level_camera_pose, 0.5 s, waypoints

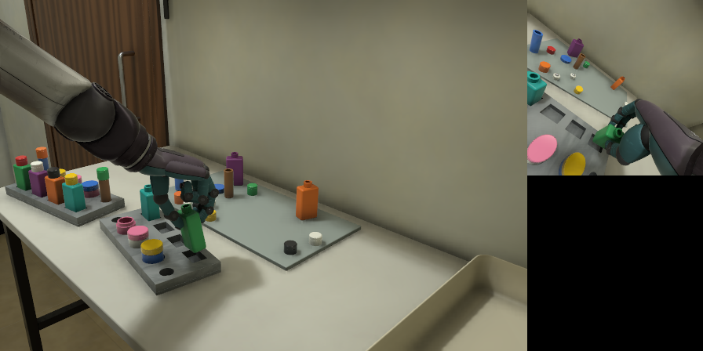R -116 340 681, 15 99 2, 80 -14 58, 19, tips 15 29 124, 24 63 125, 6 63 125, -10 42 56, -22 42 51. Base. Camera 430, 0 37 93, 100 -1 0
R471585420515599502580486558019t500500500i500500500m500500500r500500500l500500500 B500500500

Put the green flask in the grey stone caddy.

R471586420516599502580486558004t502517495i499491497m500492497r500499501
